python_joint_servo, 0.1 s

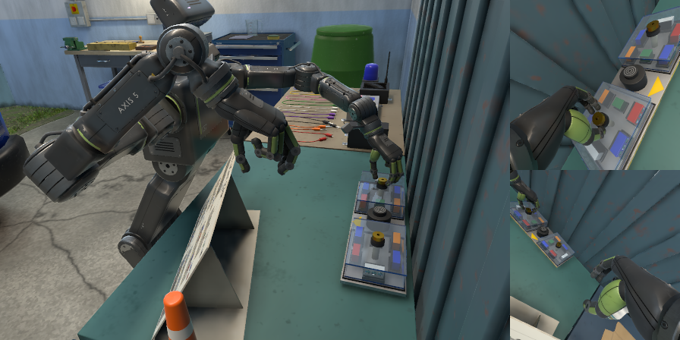R joints 131 83 -91 101 100 -91 6, 403 -420 383, 0 0 -100, 97 26 0, 46, tips 15 16 124, 24 77 126, 6 77 125, -10 40 66, -21 39 59. L joints 85 30 -95 77 74 -47 23, 620 93 97, 0 0 -100, -86 51 0, 33, tips 15 -23 125, 24 -71 126, 6 -70 125, -10 -40 64, -22 -40 58. Torso joints 465. Base. Camera 569 -921 660, -30 83 -48, 95 31 -5
right.servo_j([2.280, 1.449, -1.586, 1.767, 1.740, -1.581, 0.110])
right.gripper.move(0.046)
right.move_thumb(0.015, 0.016, 0.124)
right.move_index(0.024, 0.077, 0.126)
right.move_middle(0.006, 0.077, 0.125)
right.move_ring(-0.010, 0.040, 0.066)
right.move_little(-0.021, 0.039, 0.059)
left.servo_j([1.485, 0.524, -1.651, 1.344, 1.288, -0.820, 0.393])
left.gripper.move(0.033)
left.move_thumb(0.015, -0.023, 0.125)
left.move_index(0.024, -0.071, 0.126)
left.move_middle(0.006, -0.070, 0.125)
left.move_ring(-0.010, -0.040, 0.064)
left.move_little(-0.022, -0.040, 0.058)
torso.move(0.465)
base.move(0.000, 0.000, 0.000)

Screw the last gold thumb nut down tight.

right.move_little(-0.021, 0.039, 0.060)
left.servo_j([1.502, 0.486, -1.681, 1.408, 1.028, -0.967, 0.910])
left.move_ring(-0.010, -0.040, 0.066)
left.move_little(-0.021, -0.039, 0.059)
